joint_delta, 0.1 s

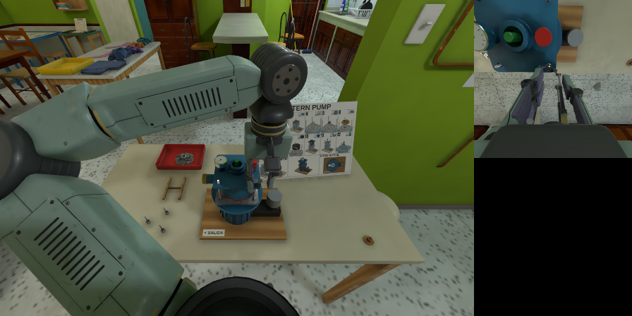R joints -63 112 59 129 53 98 105, 521 -56 256, -1 0 -100, 0 -100 0, 34. Torso joints 619. Base. Head 0 43. Camera 238 0 594, 73 0 -68, 0 -100 0

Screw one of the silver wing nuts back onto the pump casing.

R494509520477512491429495 B500500500
